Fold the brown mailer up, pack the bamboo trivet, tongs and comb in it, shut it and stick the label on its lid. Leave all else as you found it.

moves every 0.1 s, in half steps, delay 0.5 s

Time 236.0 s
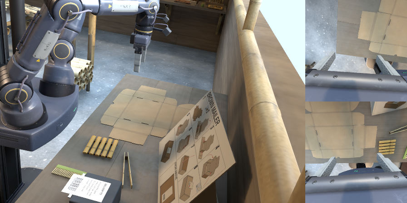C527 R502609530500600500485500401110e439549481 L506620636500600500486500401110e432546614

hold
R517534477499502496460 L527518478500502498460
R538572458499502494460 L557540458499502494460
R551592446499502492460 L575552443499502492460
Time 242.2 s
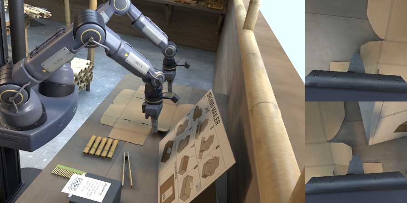C527 R526667511517598495479499402000e460565481 L545667603517598497479500402000e470566608

R510502557 L486502441
R509514551 L486514445
R508528543 L487528453
R507538535 L491538463
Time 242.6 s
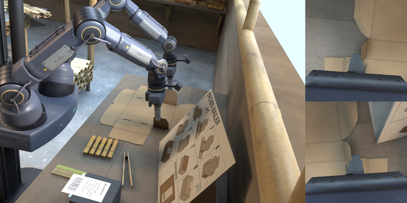C527 R528659520517598496479500402000e459564485 L543659594517598496479500402000e467561604

R504542526 L494540475
R502540516 L495538480
R501532510 L494532487
R499518506 L495520491
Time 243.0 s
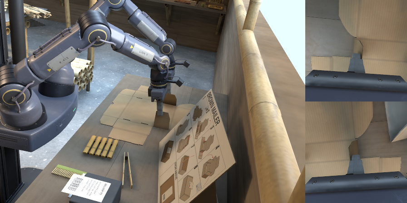C527 R530661531517598496479500402000e461568493 L541661582517598496479500402000e466560599

R497474496500500502500 L498472500500500502500
R492426489503500504500 L499426508503500504500
R479404481503500506500 L487404522503500506500
R458416474501500506500 L471414537501500506500
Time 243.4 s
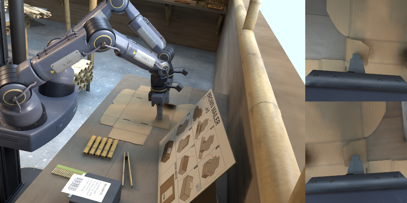C527 R531669537517598496479500402000e465573498 L540669577517598496479500402000e470562596

R433448469501500506500 L451446553501500506500
R412476466501500506500e457450452 L434478564501500506500
R404496465501500508500e457456454 L427496567501500506500
R402502464501500508500 L423502572501500506500
